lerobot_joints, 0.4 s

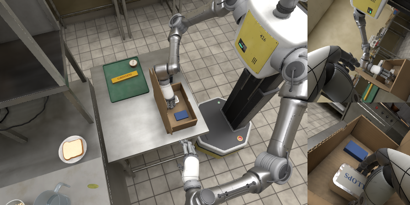R joints 33 41 -59 110 64 -55 -28, 499 -74 26, 0 0 -100, 4 100 0, 64, tips 12 10 134, 25 91 135, 6 91 136, -12 90 131. L joints 36 49 -7 73 129 -105 -98, 599 323 276, 10 -67 -74, 48 68 -55, 92, tips 10 3 134, 25 -106 135, 6 -106 135, -11 -106 131. Torso joints 881. Base. Camera 759 502 1190, -12 -46 -88, -94 34 -5
{"right_j1.pos": 32.6, "right_j2.pos": 40.6, "right_j3.pos": -59.1, "right_j4.pos": 109.5, "right_j5.pos": 64.1, "right_j6.pos": -54.9, "right_j7.pos": -27.6, "right_grip.pos": 62, "right_thumb_x.pos": 12.0, "right_thumb_y.pos": 10.3, "right_thumb_z.pos": 133.9, "right_index_x.pos": 25.3, "right_index_y.pos": 91.1, "right_index_z.pos": 135.4, "right_middle_x.pos": 6.4, "right_middle_y.pos": 90.7, "right_middle_z.pos": 135.5, "right_ring_x.pos": -11.7, "right_ring_y.pos": 90.4, "right_ring_z.pos": 131.1, "left_j1.pos": 36.3, "left_j2.pos": 49.5, "left_j3.pos": -6.6, "left_j4.pos": 73.2, "left_j5.pos": 128.6, "left_j6.pos": -104.6, "left_j7.pos": -97.9, "left_grip.pos": 89, "left_thumb_x.pos": 9.8, "left_thumb_y.pos": 3.1, "left_thumb_z.pos": 133.9, "left_index_x.pos": 24.7, "left_index_y.pos": -105.5, "left_index_z.pos": 135.5, "left_middle_x.pos": 6.5, "left_middle_y.pos": -105.6, "left_middle_z.pos": 135.3, "left_ring_x.pos": -11.3, "left_ring_y.pos": -106.2, "left_ring_z.pos": 131.3, "t1.pos": 881.0, "forward.pos": 0.0, "left.pos": 0.0, "turn_left.pos": 0.0}

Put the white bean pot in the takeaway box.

{"right_j1.pos": 33.0, "right_j2.pos": 41.2, "right_j3.pos": -58.7, "right_j4.pos": 110.8, "right_j5.pos": 64.2, "right_j6.pos": -55.5, "right_j7.pos": -26.6, "right_grip.pos": 61, "right_thumb_x.pos": 12.0, "right_thumb_y.pos": 11.5, "right_thumb_z.pos": 134.0, "right_index_x.pos": 25.3, "right_index_y.pos": 90.1, "right_index_z.pos": 135.4, "right_middle_x.pos": 6.4, "right_middle_y.pos": 91.0, "right_middle_z.pos": 135.6, "right_ring_x.pos": -11.7, "right_ring_y.pos": 90.6, "right_ring_z.pos": 131.1, "left_j1.pos": 36.2, "left_j2.pos": 49.5, "left_j3.pos": -6.6, "left_j4.pos": 73.2, "left_j5.pos": 128.6, "left_j6.pos": -104.6, "left_j7.pos": -97.9, "left_grip.pos": 89, "left_thumb_x.pos": 10.0, "left_thumb_y.pos": 3.1, "left_thumb_z.pos": 133.9, "left_index_x.pos": 24.7, "left_index_y.pos": -105.5, "left_index_z.pos": 135.5, "left_middle_x.pos": 6.5, "left_middle_y.pos": -105.4, "left_middle_z.pos": 135.3, "left_ring_x.pos": -11.3, "left_ring_y.pos": -106.1, "left_ring_z.pos": 131.3, "t1.pos": 881.1, "forward.pos": 0.0, "left.pos": 0.0, "turn_left.pos": 0.0}
